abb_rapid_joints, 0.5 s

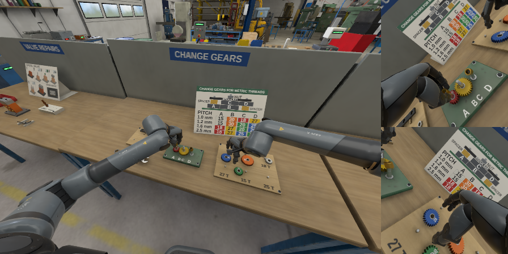R joints 65 72 -76 111 -128 52 -120, 541 -152 73, 1 0 -100, 99 15 1, 72, tips 17 2 124, 28 91 125, 6 91 125, -13 40 66. L joints 26 48 -37 118 35 -70 33, 565 140 83, -1 1 -100, -93 38 1, 11, tips 17 -33 123, 25 -59 124, 6 -62 125, -13 -42 56. Torso joints 689. Base. Head 7 42. Camera 133 10 601, 74 9 -67, 12 -99 0
T_ROB_R: MoveAbsJ [65.1,72.2,-75.8,111.0,-128.2,51.6,-120.3], vmax, fine, tool0;
T_ROB_R: g_MoveTo 72.2;
T_ROB_R: Set_thumb [16.6,2.1,123.8];
T_ROB_R: Set_index [27.6,90.7,125.0];
T_ROB_R: Set_middle [5.6,91.0,124.7];
T_ROB_R: Set_ring [-13.1,40.4,66.4];
T_ROB_L: MoveAbsJ [25.5,47.6,-37.4,117.6,35.0,-70.2,33.1], vmax, fine, tool0;
T_ROB_L: g_MoveTo 10.5;
T_ROB_L: Set_thumb [17.0,-33.4,123.4];
T_ROB_L: Set_index [24.6,-58.9,124.0];
T_ROB_L: Set_middle [5.6,-62.0,124.8];
T_ROB_L: Set_ring [-13.5,-42.1,56.5];
Set_torso [689.3];
Set_base [0.0,0.0,0.0];
Set_head [7.0,42.1];

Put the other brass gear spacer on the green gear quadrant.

T_ROB_R: g_MoveTo 72.3;
T_ROB_R: Set_thumb [16.7,2.1,123.8];
T_ROB_R: Set_index [27.6,90.9,125.0];
T_ROB_R: Set_middle [5.6,91.2,124.7];
T_ROB_R: Set_ring [-13.2,40.4,66.2];
T_ROB_L: MoveAbsJ [24.7,47.2,-38.2,116.6,33.9,-68.8,32.9], vmax, fine, tool0;
T_ROB_L: g_MoveTo 0.0;
T_ROB_L: Set_thumb [18.6,-46.1,119.9];
T_ROB_L: Set_index [24.6,-53.5,122.1];
T_ROB_L: Set_middle [5.6,-55.1,121.8];
T_ROB_L: Set_ring [-13.4,-42.1,56.4];
Set_head [7.1,42.0];
